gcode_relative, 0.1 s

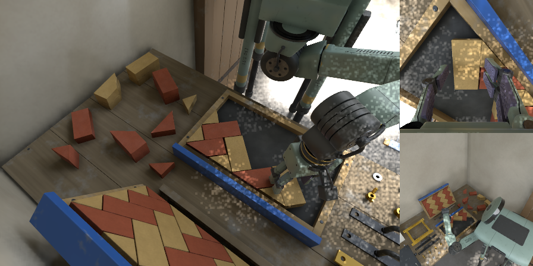R 580 124 912, 0 -1 -100, 55 -83 1, 64. Base. Camera 860 20 1454, -48 -23 -84, -42 91 -1

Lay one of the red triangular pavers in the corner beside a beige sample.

G91 G1 X-0.5 Y-3.1 Z8.0 A0.0 B0.0 C-0.5 S64.4
